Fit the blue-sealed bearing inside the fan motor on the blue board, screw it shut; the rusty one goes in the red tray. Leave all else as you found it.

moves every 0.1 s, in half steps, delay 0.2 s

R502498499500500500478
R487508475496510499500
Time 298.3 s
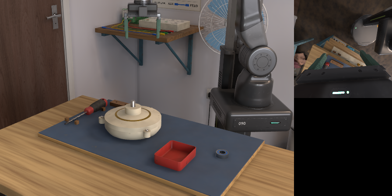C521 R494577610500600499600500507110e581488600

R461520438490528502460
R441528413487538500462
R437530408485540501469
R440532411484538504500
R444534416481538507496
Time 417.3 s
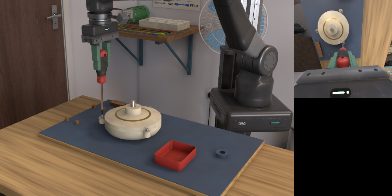C521 R466580515500600500438500422031e549514557

R497498499501612502500
R496498501499612503500
R496500501499614503500
R497504503500606500500
R499508503500564500500
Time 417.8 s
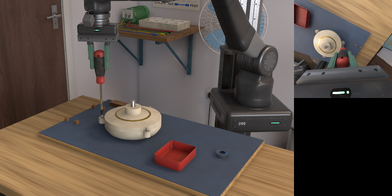C521 R465580514500600500401500517031e547515556

R501510502500522500500
R503506503
hold
R503502501500500500500
hold
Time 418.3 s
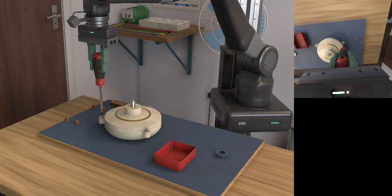C521 R464582514500600500416500554031e547515556

R503502501500492500500
R504502501500452500500
R506502500500408500500
R507502502500388500500
R507502502500386500500
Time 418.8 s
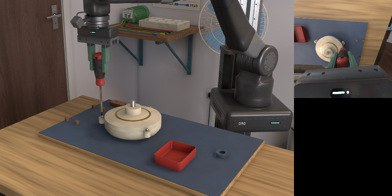C521 R464582514500600500405500533031e547515556

R508502504500386500500
R508502504502386499500
R506502506502384499500
R506502506501384497500
R505502507501386497500
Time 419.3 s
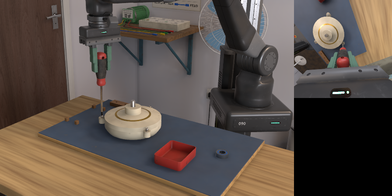C521 R466581514500600500426499433031e548514557

R505502507502386499500
R503502509502384499500
R501502508502384499500
R499502509502386499500
R498502507502386499500
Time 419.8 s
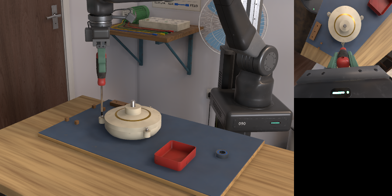C521 R466581516500600499523499403031e549513558

R498502507502386499500
R498502505503384501500
R498502505503384501500
R497502503503386501500
R495502504502386499500
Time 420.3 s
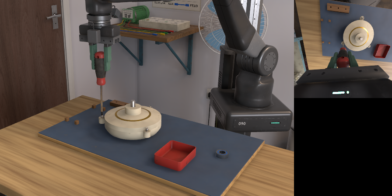C521 R465581517500600499593500464031e548513558

R496502501502384499500
R496502499501384502500
R497502499501394502500
R500494500501434502500
R501486502501482502500
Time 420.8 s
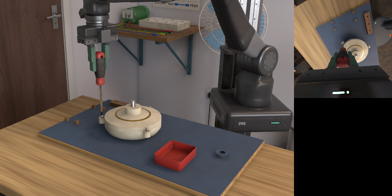C521 R464581516500600499570500572031e547515558

R503484503501542502500
R506492504500588500500
R506498506500608500500
R506498504500612500500
R508496504500612500500
